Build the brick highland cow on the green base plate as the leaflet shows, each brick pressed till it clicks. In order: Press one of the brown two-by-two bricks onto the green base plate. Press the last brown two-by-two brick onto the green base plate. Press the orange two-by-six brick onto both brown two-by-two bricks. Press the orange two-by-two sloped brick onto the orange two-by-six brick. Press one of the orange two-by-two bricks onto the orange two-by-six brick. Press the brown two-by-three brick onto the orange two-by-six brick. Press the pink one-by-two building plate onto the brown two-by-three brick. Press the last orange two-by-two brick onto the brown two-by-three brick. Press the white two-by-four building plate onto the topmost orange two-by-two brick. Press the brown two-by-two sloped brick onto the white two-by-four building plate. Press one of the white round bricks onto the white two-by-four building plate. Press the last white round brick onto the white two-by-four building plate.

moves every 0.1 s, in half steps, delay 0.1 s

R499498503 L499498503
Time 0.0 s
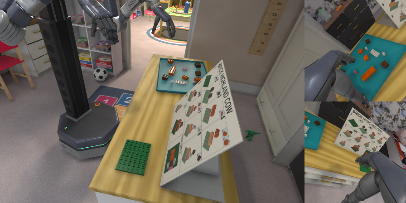C537 R456555428500600500588500452096t515488623i521606624m504606625r487607622l472604602e375547410 L520572506500600500412500548096t515512623i521394624m504394625r487393622l472396602e450573550

Lm500502500
Li498500500m500519499r500511501l500502501
L498500501i496500500m500544485r500542494l502524507
Li495500500m501556462r502564467l506554496
Li496500500m502543456r503553448l507562468
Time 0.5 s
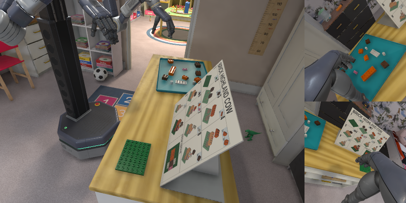C537 R456555428500600500587500452096t515488623i521606624m504606625r487607622l472604602e375547410 L520572506500600500412500548081t515512623i518394624m504437611r488435615l474421609e450573550

Lm502520467r502526452l504540454
Lm501505486l502514464
Lm501502493r500500492
Lm500500495r500499497l501500497
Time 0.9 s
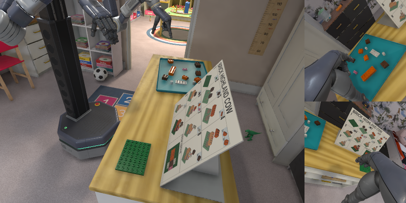C537 R456555428500600500587500452096t515488623i521606624m504606625r487607622l472604602e375547410 L520572506500600500412500548071t515512623i515395624m506457578r490461567l478462564e450573550

R478516501497496493500 L496498506l501500498
R449542498491488484500 L492496508l501500498
R435550500489484481500e374582598 L489496509
R442540501490486482500e391570610 L489496509l500500498
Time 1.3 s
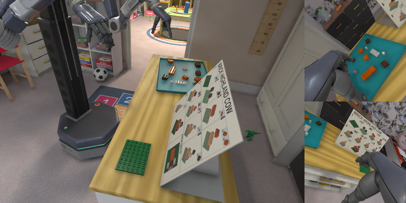C537 R448563427509599496590490458096t515488623i521606624m504606625r487607622l472604602e356559423 L519572507500600500412500548072t515512623i515395624m506456574r490460566l479462562e449573550

R454534500491488484500e402538596 L493498509
R461534500492488486500e397504575 L497498508
R466526497493492488500e395454523 L498498505l500499499
R473520498494496492500e401394458 L495498504
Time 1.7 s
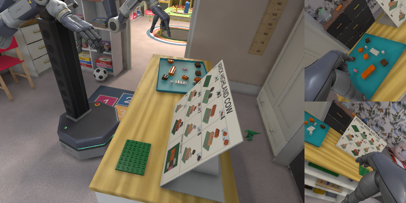C537 R440570426521597490592477467096t515488623i521606624m504606625r487607622l472604602e334559438 L518571509500600500412500548072t515512623i515395624m506456574r490460566l479462560e449574550

R477518501498496494500e419366428
R477516501499494494500e446382449 L497500503
R478516501499494494500e461406471 L497500503
R483514501497496493500e473418479 L498500505
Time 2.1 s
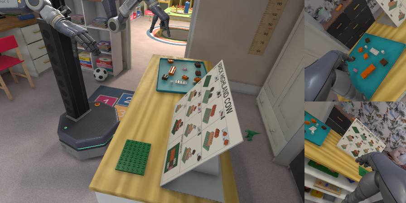C537 R435574426526596489592472472096t515488623i521606624m504606625r487607622l472604602e320534427 L517571509500600500412500548072t515512623i515395624m506456574r490460566l478461560e448574551

R481514502497496493500e482424484 L498498505
R480514500497496493500e487432486 L496498506
R480514500498496494500e494442487 Lt500498501i500506502
R478514501495496493500e497444488 L497500503t500490502i500516502
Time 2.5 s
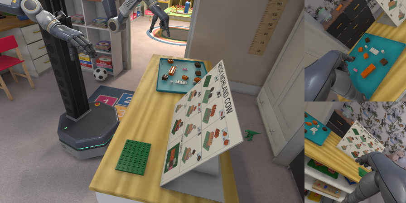C537 R431577426531594488591467475096t515488623i521606624m504606625r487607622l472604602e316519424 L516571509500600500412500548071t515512623i515395624m506456574r490460566l478461560e448574551

R477518501495494493500e500446489 L498500505t500488501
R477520501497494493500e501454491 L496500506t500487501i500511500
R477518501497494493500e502464495 L496500506t500491500i500508499
R475518502496494491500e504468494 Li500510499e496500502
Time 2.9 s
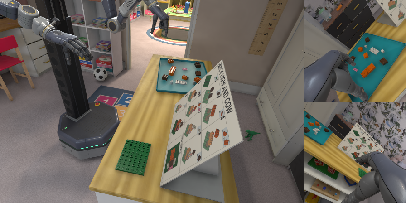C537 R426581426536592487590461481096t515488623i521606624m504606625r487607622l472604602e316508423 L516571510500600500412500548047t515497626i515413626m506456574r490460566l478461560e447574551

R474520500494494492500e507474491 L498500505t500497498i500511500
R479516502497492493500e506482493 L496502506t500492499i500505500
R488508503e505490496 L492502508t500489500i500504500
R495502504499498498500e501500497 L491502510t500489500
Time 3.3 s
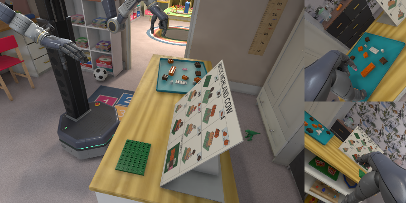C537 R422585425542590486589457486096t515488623i521606624m504606625r487607622l472604602e316504422 L515572511500600500412500548035t515490624i516422625m506456574r490460566l478461560e446575552

R499500503e501502497 Lt500494500i500510499m500500499r500500499l501500499
Re501500497 Lt500499500i500501500m500500501r500500501l501500500
Lt500495499i500506499m500500499r501500500
Lt500499500i500496500m500500501r500500501
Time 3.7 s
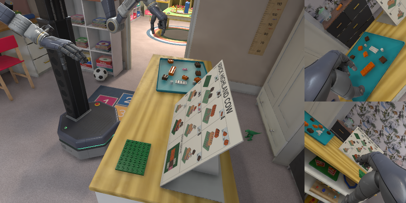C537 R422585425542590486589456486096t515488623i521606624m504606625r487607622l472604602e316504422 L515572511500600500412500548027t515484624i516427625m506457574r490460566l479461560e446575552

hold
L499498503
R500496504
L498498505
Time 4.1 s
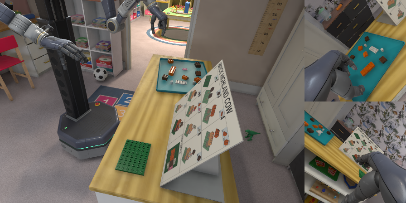C537 R422585425542590486589456486096t515488623i521606624m504606625r487607622l472604602e316504422 L515572511500600500412500548027t515483624i516424625m506457575r490460566l479461560e446575552

hold
R497498503
hold
R499498503
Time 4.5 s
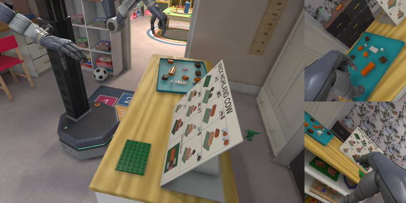C537 R422585426542590486589456486096t515488623i521606624m504606625r487607622l472604602e316504422 L514572512500600500412500548028t515483624i516424625m506457575r490460566l479461560e446575552

B502498500
B507492500
B513484500
B520477500
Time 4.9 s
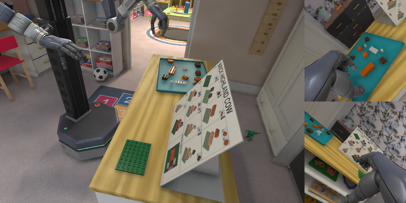C537 R423584423542590485589456486096t515488623i521606624m504606625r487607622l472604602e317504417 L515572509500600500412500548028t515483624i516424625m506457575r490460566l479461560e447575548

B526470500
B531464500
B535458500
B539455500
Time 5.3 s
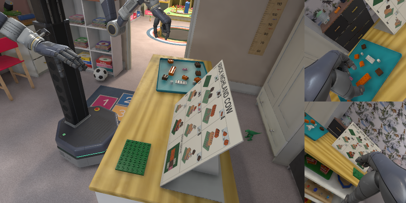C537 R427585402542590486589456486096t515488623i521606624m504606625r487607622l472604602e322504397 L520572488500600500412500548028t515483624i516424625m506457575r490460566l479461560e451575528

B541452500
B542450500
B543450500
B542451500
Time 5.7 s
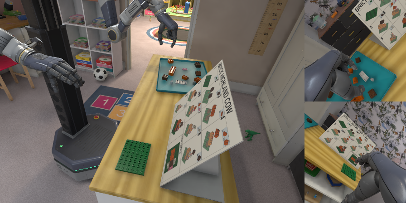C537 R433585373542590486589456486096t515488623i521606624m504606625r487607622l472604602e328504369 L526572459500600500412500548028t515483624i516424625m506457575r490460566l479461560e457575500

B541452500
B538455500
B535460499
B530465499
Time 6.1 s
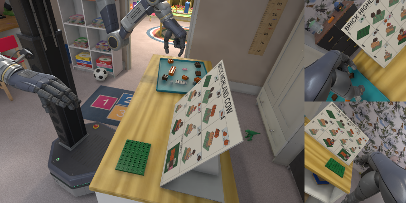C537 R438585347542590486589456486096t515488623i521606624m504606625r487607622l472604602e333504343 L531572432500600501412500548028t515483624i516424625m506457575r490460566l479461560e462575474

B525471500
B519477501
L499498507497500499500 B513485500
L498498505 B506492500
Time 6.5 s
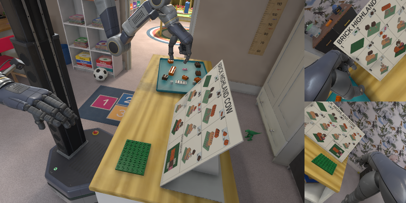C537 R441585333542590486589456486096t515488623i521606624m504606625r487607622l472604602e335504330 L534572419500600500412500548028t515483624i516424625m506457575r490460566l479461560e465575461

hold
hold
hold
hold
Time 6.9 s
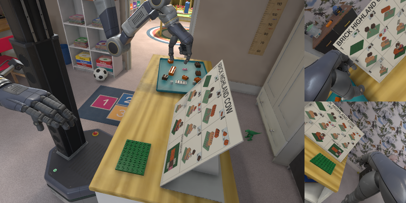C537 R441584334542590486589456486096t515488623i521606624m504606625r487607622l472604602e335504329 L533571420500600499412500548028t515483624i516424625m506457575r490460566l479461560e465575460

hold
hold
hold
hold
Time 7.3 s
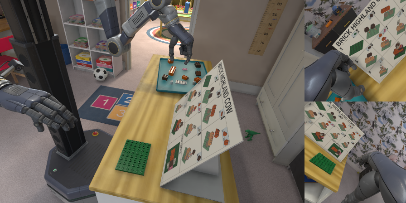C537 R441585333542590486589456486096t515488623i521606624m504606625r487607622l472604602e336504329 L534572418500600500412500548028t515483624i516424625m506457575r490460566l479461560e465575460

hold
L502500504
L512502512500502500500
L526506524500504500500
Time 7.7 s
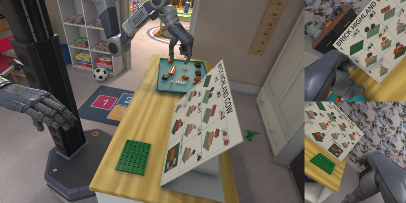C537 R441585333542590486589456486096t515488623i521606624m504606625r487607622l472604602e336504329 L535572420500600500413500549028t515483624i516424625m506457575r490460566l479461560e465575460

L539524535500506500500
L548542547500508500500
L555554552499510498500
L560560555499510498500
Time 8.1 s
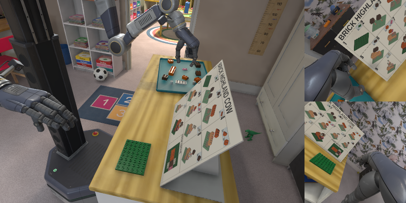C537 R441585333542590486589456486096t515488623i521606624m504606625r487607622l472604602e336504329 L545580429500600500416500554028t515483624i516424625m506457575r490460566l479461560e466575463

L561562556500510500500
L561560556500510500500
L561560556499510498500
L561562556499510498500
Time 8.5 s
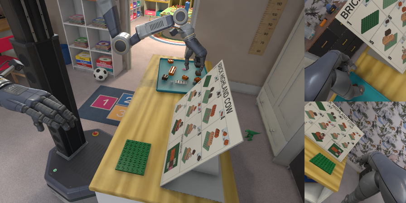C537 R441585333542590486589456486096t515488623i521606624m504606625r487607622l472604602e336504329 L559594441500600500420500561028t515483624i516424625m506457575r490460566l479461560e471573465

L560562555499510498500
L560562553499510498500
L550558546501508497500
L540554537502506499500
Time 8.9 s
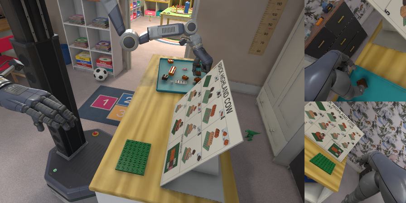C537 R441585333542590486589456486096t515488623i521606624m504606625r487607622l472604602e335504329 L572608452500600499425500566028t515483624i516424625m506457575r490460566l479461560e479569468

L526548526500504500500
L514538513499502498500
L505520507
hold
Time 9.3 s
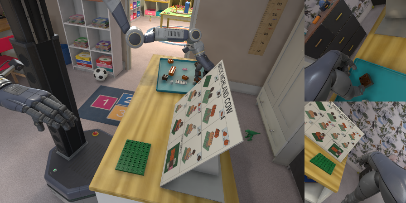C537 R441585333542590486589456486096t515488623i521606624m504606625r487607622l472604602e335504329 L577617455500600499427500568028t515483624i516424625m506457575r490460566l479461560e483567470

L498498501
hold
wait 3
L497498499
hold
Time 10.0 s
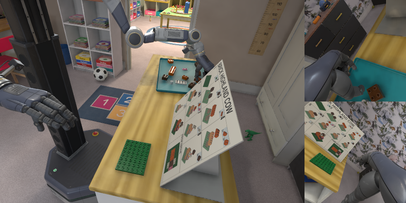C537 R441585333542590486589456486096t515488623i521606624m504606625r487607622l472604602e335504329 L577617455500600499426501568028t515483624i516424625m506457575r490460566l479461560e483567470

hold
hold
L490484507
L478470514500496500500
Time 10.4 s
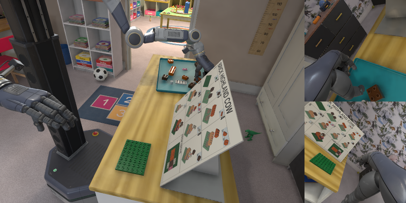C537 R441585333542590486589456486096t515488623i521606624m504606625r487607622l472604602e335504329 L576615456500600499426501568028t515483624i516424625m506457575r490460566l479461560e482568470

L456474525500490500500
L434486535500486500500
L422492542500482500500
L416496547500480500500
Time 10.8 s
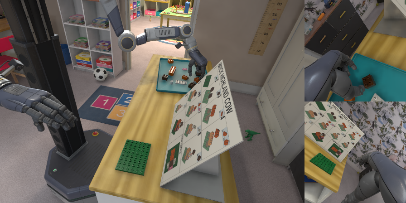C537 R441585333542590486589456486096t515488623i521606624m504606625r487607622l472604602e335504329 L563611463501600500420501560028t515483624i516424625m506457575r490460566l479461560e469574470

L412500549500480500500
L412502549501480502500
L414502548501480502500
L416502547500482500500
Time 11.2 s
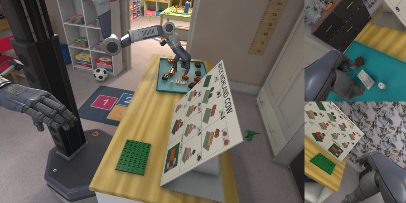C537 R441585333542590486589456486096t515488623i521606624m504606625r487607622l472604602e336504329 L544612473501600500411501546028t515483624i516424625m506457575r490460566l479461560e449579471

L425506543500484500500
L437514536499486503500
L456522525499490503500
L474524516500494500500
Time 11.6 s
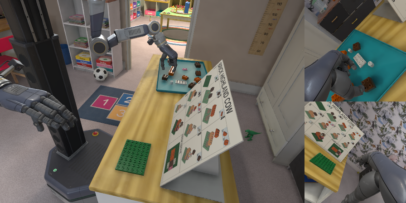C537 R441585333542590486589456486096t515488623i521606624m504606625r487607622l472604602e336504329 L530614481501600500407501537028t515483624i516424625m506457575r490460566l479461560e435579470

L488516507
hold
hold
L501500502
L499502503
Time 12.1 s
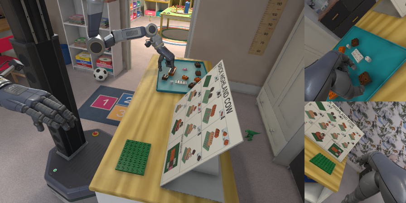C537 R441585333542590486589456486096t515488623i521606624m504606625r487607622l472604602e336504329 L528617481501600500407501536028t515483624i516424625m506457575r490460566l479461560e433579470

L498512501500498500500
L498522501
L498530501
L498532501t500495500i500503500
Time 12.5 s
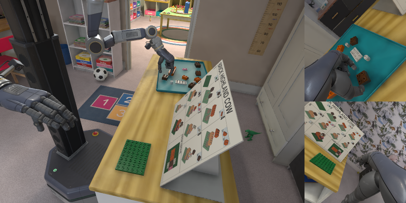C537 R441585333542590486589456486096t515488623i521606624m504606625r487607622l472604602e336504329 L528621481501600500406501535028t515483624i516424625m506457575r490460566l479461560e432579470

L498526501
L500516500t500495500i500504500
L500508500t500496500
Lt500496500i500503501
